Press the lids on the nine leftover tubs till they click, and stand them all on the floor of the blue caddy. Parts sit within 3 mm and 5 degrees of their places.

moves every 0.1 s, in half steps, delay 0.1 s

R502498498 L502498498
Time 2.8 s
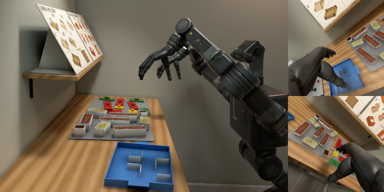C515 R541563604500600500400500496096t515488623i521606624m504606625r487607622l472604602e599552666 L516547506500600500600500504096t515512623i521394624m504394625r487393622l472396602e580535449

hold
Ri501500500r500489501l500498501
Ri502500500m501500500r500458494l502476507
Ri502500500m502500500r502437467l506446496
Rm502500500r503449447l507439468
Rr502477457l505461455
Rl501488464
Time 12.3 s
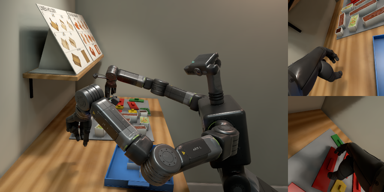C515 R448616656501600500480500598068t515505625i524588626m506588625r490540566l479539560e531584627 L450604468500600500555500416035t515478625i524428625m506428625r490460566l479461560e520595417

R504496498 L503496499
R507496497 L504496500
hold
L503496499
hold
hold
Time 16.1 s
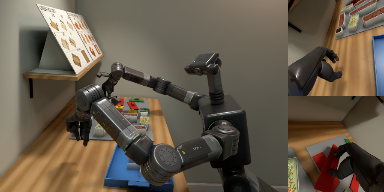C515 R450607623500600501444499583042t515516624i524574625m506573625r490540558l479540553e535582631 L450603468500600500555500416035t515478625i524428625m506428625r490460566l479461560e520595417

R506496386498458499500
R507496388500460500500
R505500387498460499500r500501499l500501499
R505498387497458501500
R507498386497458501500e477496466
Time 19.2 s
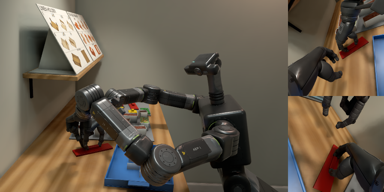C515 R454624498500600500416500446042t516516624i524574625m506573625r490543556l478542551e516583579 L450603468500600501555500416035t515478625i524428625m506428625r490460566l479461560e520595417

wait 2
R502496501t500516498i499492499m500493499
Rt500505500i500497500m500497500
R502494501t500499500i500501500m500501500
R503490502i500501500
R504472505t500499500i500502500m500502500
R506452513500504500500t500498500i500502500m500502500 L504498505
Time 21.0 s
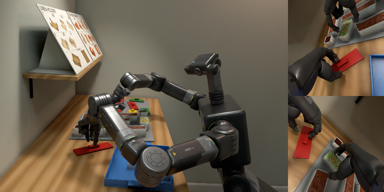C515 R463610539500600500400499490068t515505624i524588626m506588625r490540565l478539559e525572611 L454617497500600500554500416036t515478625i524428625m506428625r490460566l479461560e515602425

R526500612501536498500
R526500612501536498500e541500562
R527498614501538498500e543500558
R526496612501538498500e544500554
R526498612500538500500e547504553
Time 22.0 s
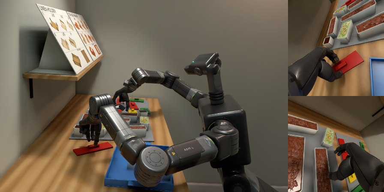C515 R476610596500600499416500555068t515505624i524588626m506588625r490541566l479539560e549574642 L455618498500600500554500416036t515478625i524428625m506428625r490460566l479461560e514602426

R524502610500536500500e545516533
R527504610501538498500e543516530
R527508610501538498500e540516526
R526510609501538498500e537514524
R526510609502538501500
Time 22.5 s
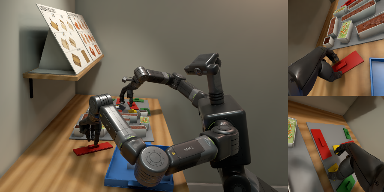C515 R482611625500600500439500579068t515505624i524588626m506588625r490541566l479539560e561578651 L455618498500600500554500416036t515478625i524428625m506428625r490460566l479461560e514602426

R525512606502536501500
R526512609500536500500
R526510604500536500500
R522508585502530501500e515504507
R515506562503522499500
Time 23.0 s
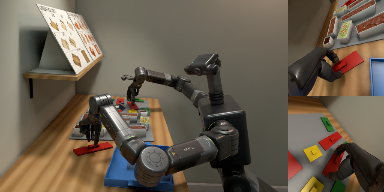C515 R488615653500600499468501595068t515505624i524588626m506588625r490541566l479539560e570582656 L455618498500600500554500416036t515478625i524428625m506428625r490460566l479461560e514602426

R508500531502512501500
R505498510
hold
hold
hold
hold
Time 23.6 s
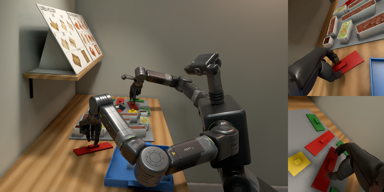C515 R490616662500600500478500598068t515505624i524588626m506588625r490541566l479539560e572583657 L455618498500600500554500416036t515478625i524428625m506428625r490460566l479461560e514602426

R500496496
R499496494 L502498497
hold
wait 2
R502508497t500504500i500496500m500496500 L500508504500496500500t500495500i500505500m500504500
R503520495501500498500t500505500m500495500 L497518508501494498500t500494500m500505500
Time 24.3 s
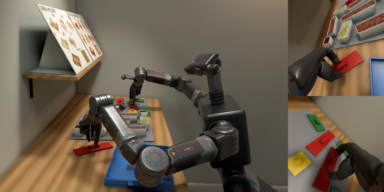C515 R490616661499600500478500598068t515505624i524588626m506588625r490541566l479539560e572583656 L455618498500600500554500416035t515478625i524428625m506428625r490460566l479461560e514602425

R503526495i500495500m500495500 L500524507i500505500m500505500
R502520497t500504500i500495500m500495500 L501522503500498500500t500495500i500505500m500505500
R503510499t500504500i500495500m500495500 L503514499t500495500i500505500m500505500
Rt500504500i500495500m500495500 Li500505500m500505500
Rt500504500i500495500m500495500 Lt500496500i500505500m500505500
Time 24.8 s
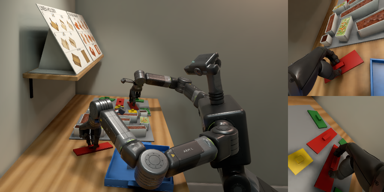C515 R490621661500600500478500598053t515512624i524580626m506580625r490541566l479539560e572584657 L454624500500600500557500418018t515470625i524436626m506437625r490460566l479461560e514605426

Rt500504500i500495500m500495500 Lt500495500i500505500m500505500
Rt500504500i500495500m500495500 Lt500497500i500506500m500505500
Rt500499500i500494500m500495500 Lt500496499i500502499m500502499
Rt500504499i499498499m500498499 Lt501488496i499505498m500505497r500500498l500499498
Rt501513498i499496499m500496498r500500498l501501498 Lt502480493i498508497m500507496r500500497l501500497
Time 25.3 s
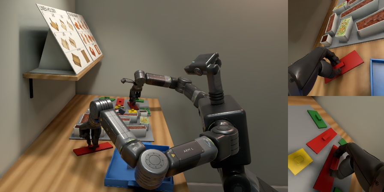C515 R490621661500600500478500598046t515513625i524573626m506574626r490541566l479539560e572584657 L454623500500600500557500418013t515468625i524441626m506440626r490460566l479461560e514605426

Rt501522496i499494498m500494497r500500497 Lt502479492i498509496m500509495l501500497
R502494497t501522497i499491499m500492498l501500497 L503494499i498511496m500510495r500500497l501500497
R502482497i499489498m500490497r500500497l500500497 L505478503m499510496r500500497
R501468498r500500497 L511458509502504501500t501480493l500500498
R503460499t502520496m499489497r500500497l500500498 L520432517502506501500r500500497l500500498
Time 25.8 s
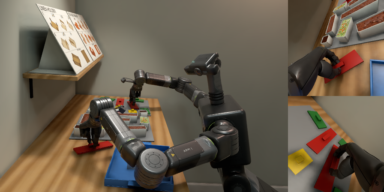C515 R490620661500600500478500597043t515517624i524574625m507575625r490540562l479539556e572584657 L455621500500600500556500417011t516466624i524440625m506441625r490460561l479461555e514604426

R503462499r500500497l501501498 L529418525500508500500
R501476498 L540422542500512500500r500500497l500499498
Rm500490498r500501497l500501498 L553440558500518500500
L563468569498520499500
L569484575500522500500r499499499l500499498
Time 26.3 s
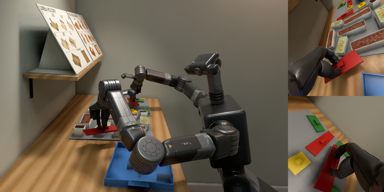C515 R490614661500600500478500598043t515517624i524574625m506574625r491541558l479541553e571582656 L464604511500600500547500412011t515466624i524441625m506441625r491460558l479460553e510596432

Rr499501499l500501498 L571496574500524500500e485494535
L571496574501524498500
L570496573501522498500r500499499l500499499
Rr500501499 L566496571500522500500
L555496559500518500500
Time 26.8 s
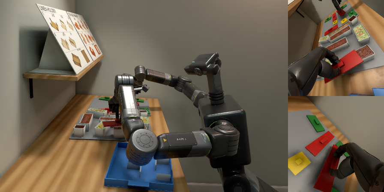C515 R490614661500600500478500598043t515517624i524574625m506574625r490542557l478542551e571582656 L482603531500600500528500404011t515466624i524441625m506441625r490459557l478458551e506595442

L541496540500512500500r500498499
L523498519503506499500
L508498505
hold
hold
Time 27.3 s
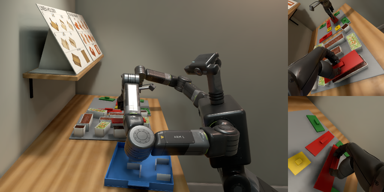C515 R490614661500600500478500598043t515517624i524574625m506574625r490543556l478542551e571582656 L489603538500600500521500402011t515466624i524441625m506441625r490457556l478458550e504594449

L510514495500502500500
L518530490
L516538489499502502500
L509534494
L504530498
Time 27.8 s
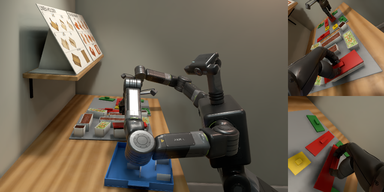C515 R490614661500600500478500598043t515517624i524574625m506574625r490543556l478542551e571582656 L491609537500600500519500402011t515466624i524441625m506441625r490457556l478458550e505598446

L501526498
L501526498
R501498498 L501534498
L499536497
L499532497
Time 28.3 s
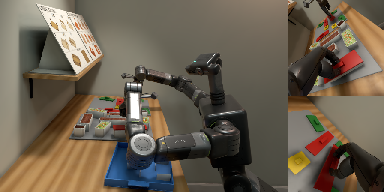C515 R490614661500600500478500598043t515517624i524574625m506574625r490543556l478542551e571582656 L491612537499600501519501402011t515466624i524441625m506441625r490457556l478458550e505600445

L501516498
L501494498e498490499
L501464498
L502436497
L507420497
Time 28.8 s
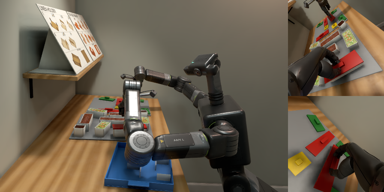C515 R490615661501600500478500598043t515517624i524574625m506574625r490543556l478542551e570583656 L491608537500600499519499402011t515467624i524441625m506441625r490457556l478458550e505598446

L507432497
L502460497
L499484497
hold
hold
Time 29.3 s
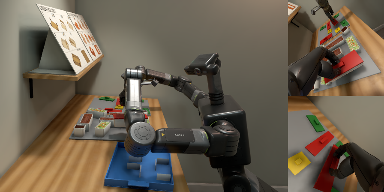C515 R490614661500600500478500598043t515517624i524574625m506574625r490543556l478542551e571582656 L491598537500600500519500402011t515467624i524441625m506441625r490457556l478458550e504591449

hold
hold
hold
L506500480500504500500
L511502457500508500500
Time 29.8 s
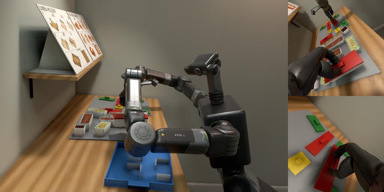C515 R490614661500600500478500598043t515517624i524574625m506574625r490543556l478542551e571582656 L491598537500600500519500402011t515467624i524441625m506441625r490457556l478458550e504591449

L516506430500512500500
L520510413503514499500
L522514402501516498500
L523514401500518500500e538524422
L522512402500518500500e543520425
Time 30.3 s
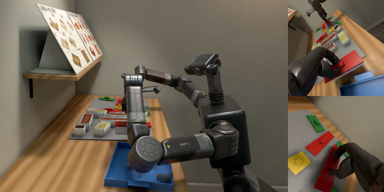C515 R490614661500600500478500598043t515517624i524574625m506574625r490543556l478542551e571582656 L495601518500600501507501400011t515467624i524441625m506441625r490457556l478458550e509597434

L521510407500518500500e543520433
L519510422498514499500e537516445
L514506445498510499500
R501496498 L507500471
hold
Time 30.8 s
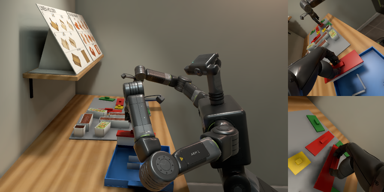C515 R490614661500600500478500598043t515517624i524574625m506574625r490543556l478542551e571582656 L500604499499600501495501400011t515467624i524441625m506441625r490457556l478458550e519601418

hold
hold
L506508499501502498500
L510518499
L508528498502500501500
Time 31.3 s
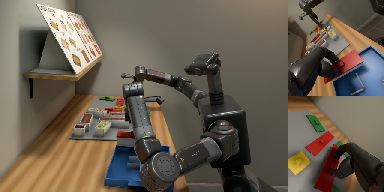C515 R490614661500600500478500598043t515517624i524574625m506574625r490543556l478542551e571582656 L500605498500600501494501400011t515467624i524441625m506441625r490457556l478458550e520602417

L506528499
L503524499
L501514498
L501510498
L501508498
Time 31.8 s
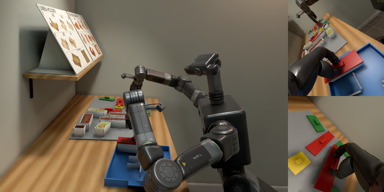C515 R490614661500600500478500598043t515517624i524574625m506574625r490543556l478542551e571582656 L501612498500600501494501400011t515467624i524441625m506441625r490457556l478458550e522606415

L503504499
hold
hold
hold
R496490476500492500500 Lt501484495i499507498m500508497
R490482449500484500500e487486494 L503496499t500495499i500503499m500503499
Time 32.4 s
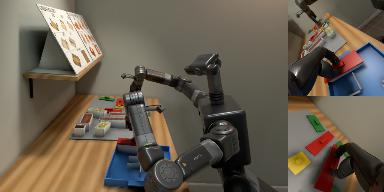C515 R490614661500600500478500597043t515517624i524574625m506574625r490543556l478542551e571582656 L501613498500600501494501400011t515467624i524441625m506441625r490457556l478458550e523607415

R483472418500474500500e480480490 Lt500501500i500499500m500499500
R481468400500468500500e473478483 L501492498t500501500i500498500m500498500
R478474389500462500500e467480481 L500474496t500501500i500498500m500498500
R476480385500462500500e464482479 L494456494500498500500t500502500i500498500m500498500
R476488385500462500500e460484477 L471454482500490500500t500505500i500495500m500494500r500501501l500501501
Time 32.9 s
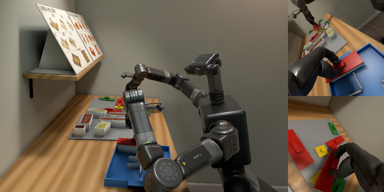C515 R485609641500600501456500590043t515517624i524574625m506574625r490543556l478542551e566578653 L501611498500600501494501400015t515469625i524439625m506439626r490457556l478458550e522605415

R476496385498462499500e457488475 L446464466500480500500t500510500i500490500m500489500r500501502l501503503
R476496385497462501500e456488472 L424478452500472500500i500491500r500502506l500501504
R478496386499462502500e453488470 L416492446500468500500r500501504l500501503
R477496383499460502500e452488464 L411498443498466499500r500501507l500501506
R476498385500460500500e451490462 L410500445497466501500r500501505
